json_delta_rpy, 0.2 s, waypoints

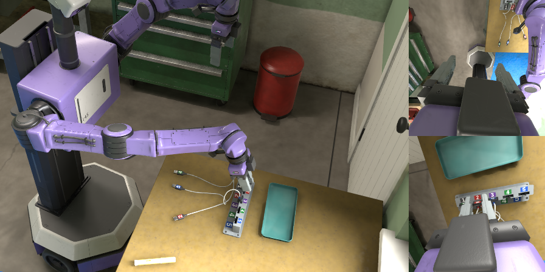R 721 -20 82, 36 6 -93, 16 -99 0, 25. L 521 155 424, 0 0 -100, 0 -100 0, 94. Camera 959 -1032 1407, -25 63 -73, 90 43 6

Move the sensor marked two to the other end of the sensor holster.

{"right": {"position": {"x": 0.1, "y": 0.0, "z": -13.2}, "grip": 0.00}, "left": {"position": {"x": -0.1, "y": -0.3, "z": 0.2}}}
